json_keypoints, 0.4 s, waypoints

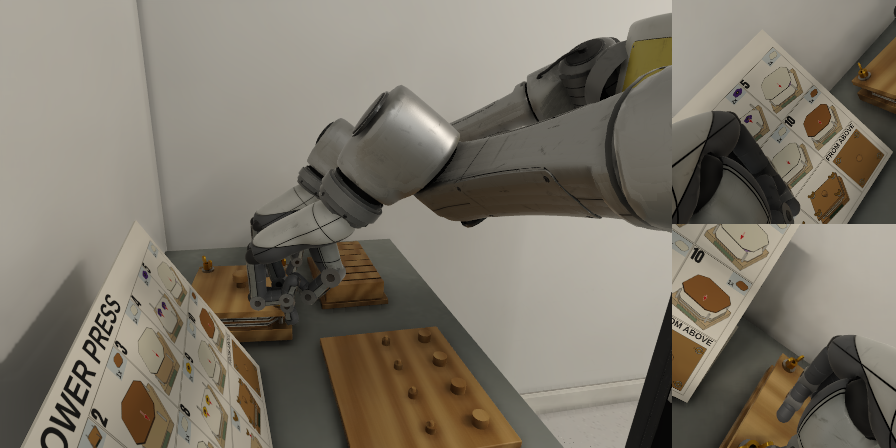R 662 -106 134, 1 0 -100, 99 10 1, 13, tips 15 30 134, 16 71 135, 7 47 80, -11 44 71. L 626 140 193, 0 0 -100, -99 17 0, 0, tips 23 -48 87, 19 -51 134, 6 -47 81, -11 -44 72. Base. Camera 599 571 454, -5 -94 -33, -100 5 2
{"right": {"points": [661.4, -106.3, 253.9, 646.2, -107.8, 133.7, 678.6, -104.5, 134.0], "thumb": [15.2, 30.2, 134.3], "index": [16.2, 70.6, 135.1], "middle": [7.1, 47.2, 80.2], "ring": [-10.6, 43.5, 70.9]}, "left": {"points": [625.7, 140.4, 312.8, 616.1, 141.6, 192.7, 635.8, 138.2, 192.8], "thumb": [22.5, -47.8, 86.8], "index": [18.8, -51.0, 134.3], "middle": [6.2, -47.0, 80.7], "ring": [-11.2, -43.7, 71.7]}, "base": [0.0, 0.0, 0.000]}

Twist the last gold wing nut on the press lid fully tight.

{"right": {"points": [662.8, -104.3, 205.5, 645.3, -104.3, 85.7, 677.9, -105.0, 85.3], "thumb": [14.8, 29.7, 134.3], "index": [16.4, 70.7, 135.0], "middle": [6.2, 46.6, 80.3], "ring": [-10.6, 43.6, 70.7]}, "left": {"points": [625.4, 140.4, 312.9, 615.8, 141.7, 192.9, 635.5, 138.3, 193.0], "thumb": [22.8, -47.3, 86.4], "index": [18.5, -52.0, 134.9], "middle": [6.2, -47.0, 80.6], "ring": [-11.3, -43.5, 72.3]}, "base": [-0.1, 0.0, 0.000]}
